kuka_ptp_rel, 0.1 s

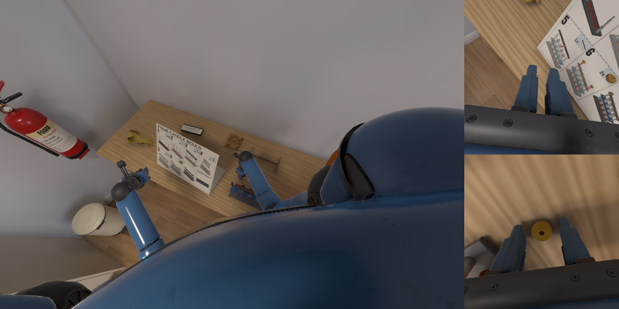R joints 2 -2 83 0 -81 153, 411 -229 820, -1 0 -100, 42 -91 0, 46. L joints 13 -5 109 14 -61 160, 550 276 1013, 70 -6 -71, -8 -100 0, 16. Torso joints 830. Base. Camera 92 -25 1739, 46 -18 -87, -37 -93 0

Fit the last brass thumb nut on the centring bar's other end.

R: PTP_REL {A1 0.03, A2 0.11, A3 -0.29, A4 0.00, A5 0.17, A6 -0.03}
L: PTP_REL {A1 -0.01, A2 0.03, A3 -0.05, A4 -0.01, A5 0.01, A6 0.01}
